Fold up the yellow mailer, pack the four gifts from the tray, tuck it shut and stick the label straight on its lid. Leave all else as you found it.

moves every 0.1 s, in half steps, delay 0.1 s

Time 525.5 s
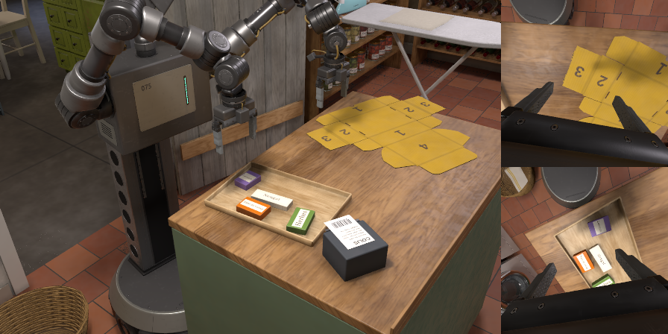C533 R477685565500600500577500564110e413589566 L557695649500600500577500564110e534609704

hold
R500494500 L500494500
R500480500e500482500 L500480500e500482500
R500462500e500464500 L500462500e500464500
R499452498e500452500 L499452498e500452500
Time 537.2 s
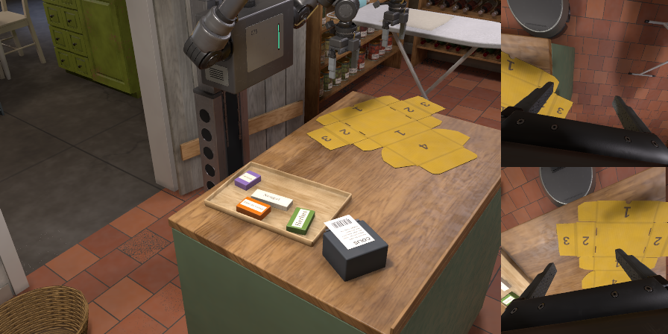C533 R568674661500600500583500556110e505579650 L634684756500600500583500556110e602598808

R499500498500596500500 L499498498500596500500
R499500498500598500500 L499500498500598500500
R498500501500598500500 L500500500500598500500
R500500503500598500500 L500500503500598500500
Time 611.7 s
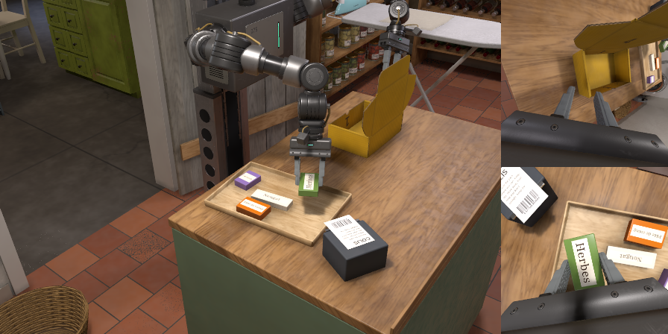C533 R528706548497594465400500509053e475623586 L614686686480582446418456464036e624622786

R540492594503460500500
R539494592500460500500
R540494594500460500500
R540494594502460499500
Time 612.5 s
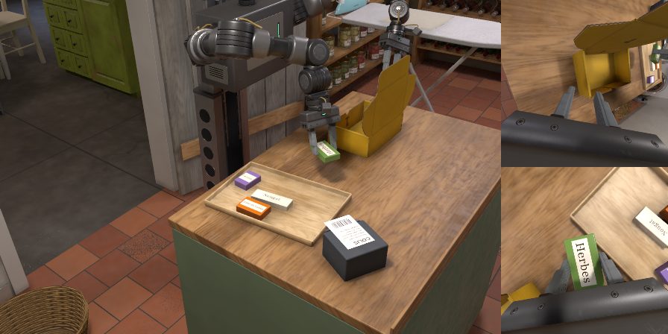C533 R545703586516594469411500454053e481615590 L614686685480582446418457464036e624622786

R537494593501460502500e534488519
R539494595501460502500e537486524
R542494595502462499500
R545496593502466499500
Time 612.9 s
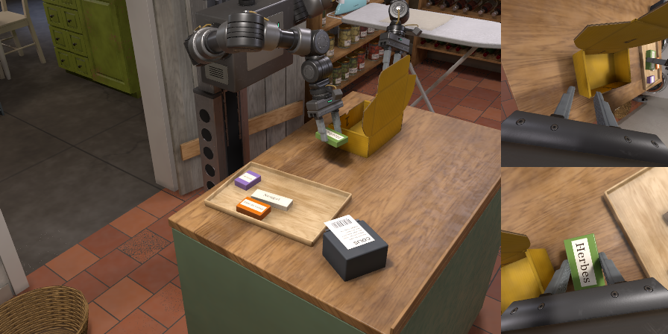C533 R553702605523594475427499432053e488613595 L614686685480582446418457464036e624622786

R556498588500478500500
R570500582
R579500580
R580500582502500499500e584500571
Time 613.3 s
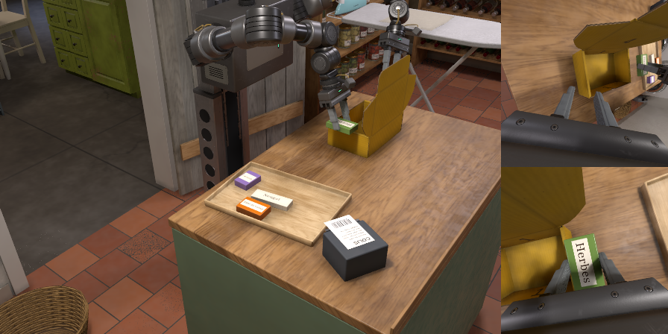C533 R566702622525594477434499425053e504613605 L614686685480582446418457464036e624622786

R579500580e579500575
R579504580
R575516576
R572534573
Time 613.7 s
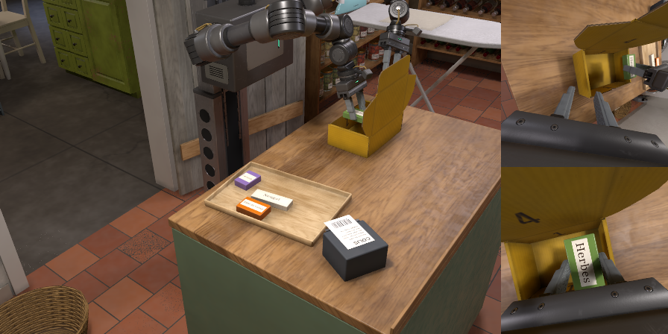C533 R582703639525594477434500425053e520615621 L614686686480582446418457464036e624622786

R573550567
R566562559
R546578540
R524590519
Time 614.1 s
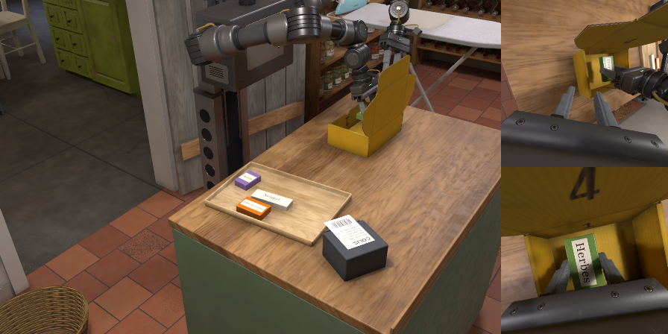C533 R595715651525594477434500425053e532626634 L614686686480582446418456464036e624622786

R507578505
R500552500
R499524498
hold
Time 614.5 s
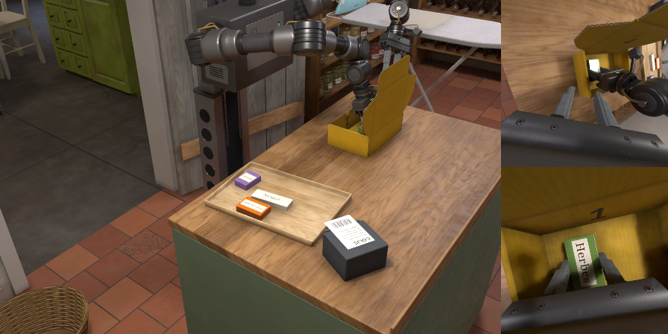C533 R596727652526594477434500425053e534634635 L614686685480582446418457464036e624622786

hold
hold
R500502500500500500513
Re502496506
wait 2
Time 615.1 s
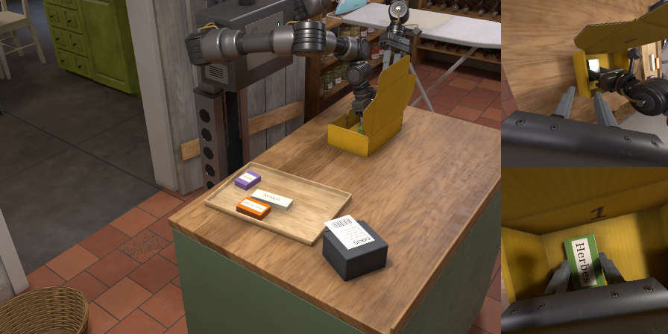C533 R596727652526594477434500425053e535633636 L614686685480582446418457464036e624622786

hold
hold
R499502498
hold
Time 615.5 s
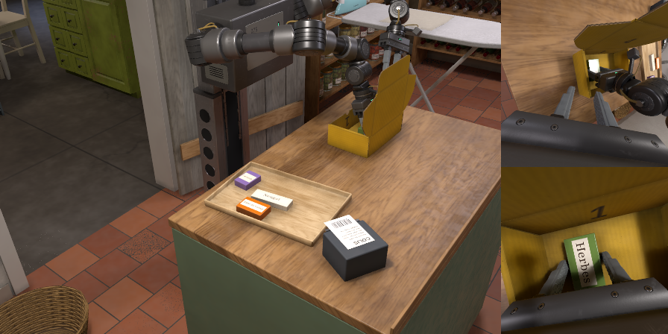C533 R596727652526594477434500425066e535634636 L614686685480582446418456464036e624622786

R497492500
R496454501
R493414504
R485390504
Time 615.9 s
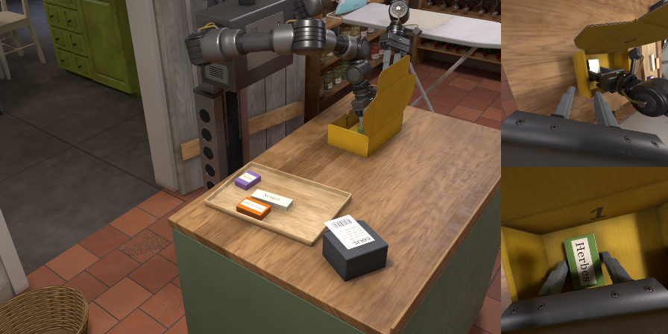C533 R595722652526594477434500425066e533628635 L614686685480582446418456464036e624622786

R475392497
R455426467
R438464437e447460435
R426488416
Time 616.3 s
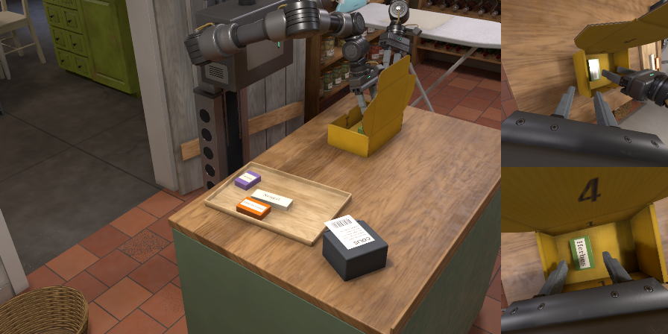C533 R589704649526594477434500425066e525616627 L614686686480582446418456464036e624622786

R422492411
R422492414
R423490415
R425492417
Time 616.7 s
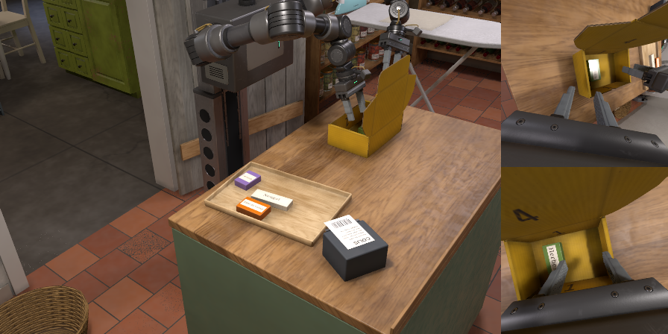C533 R573702631526594477434500425066e510613610 L614686685480582446418456464036e624622786

R426494421500504503500e422492440
R428498437500518503500e439490460
R432502455500532500500e460492476
R435506468500540500500e471488487
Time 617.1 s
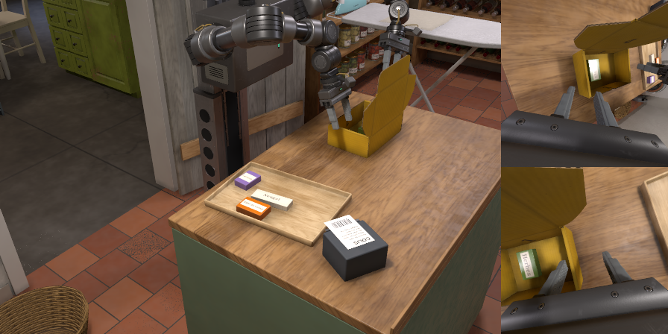C533 R558701617524594476428500430066e496612600 L614686685480582446418457464036e624622786

R436508469498540501500e477478498
R433508469498540501500e476478499
R433506469500540500500e474486493
R433506469501540502500
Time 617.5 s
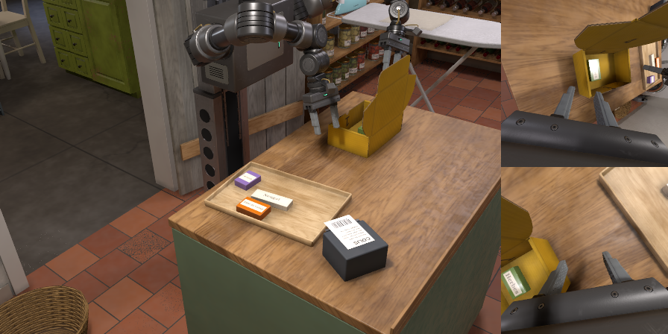C533 R545702610516594469412500453066e491608599 L614686686480582446418456464036e624622786

R435506468501540502500
R435508468500540500500e473486496
R433508469500540500500e472478500
R435506471498540501500
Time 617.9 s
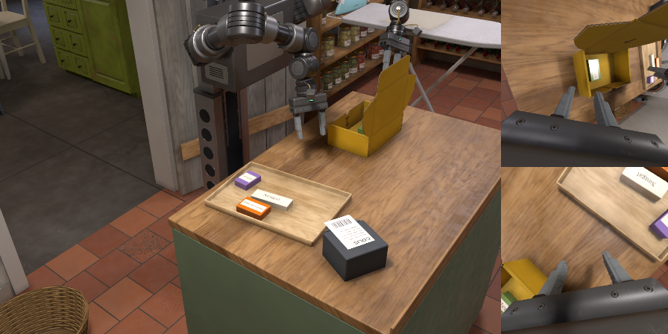C533 R532704604507594467402500480066e485606597 L614686685480582446418456464036e624622786

R433506472500540503500
R433506469500540500500
R433508469500540500500
R433508469500540500500
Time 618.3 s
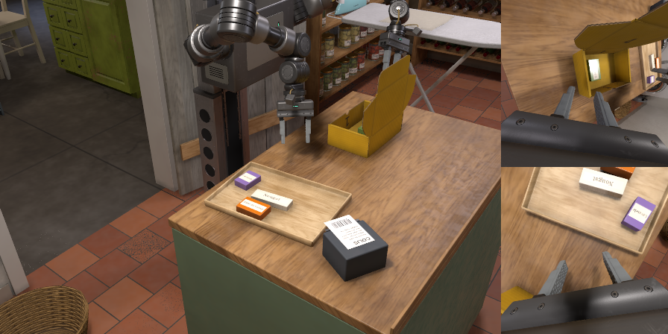C533 R519705598498594466400500508066e477606594 L614686685480582446418456464036e624622786

R433506472501540502500
R433506472501540502500
R433506472498540501500e457504486
R433508472498540501500e456504487
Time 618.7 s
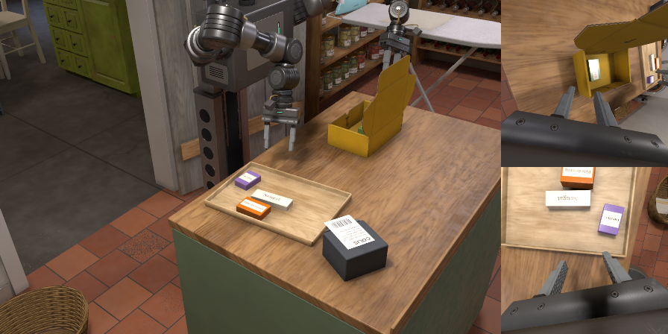C533 R505707592488594469406500535066e468608590 L614686685480582446418456464036e624622786

R435506471500540500500e451508488
R436506472500540500500
R437506474500538500500
R459504484500524500500
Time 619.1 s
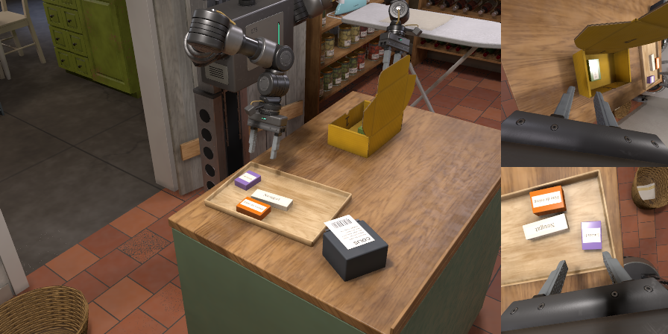C533 R492708586480594473420500560066e458611587 L614686685480582446418456464036e624622786

R484502493
hold
hold
hold
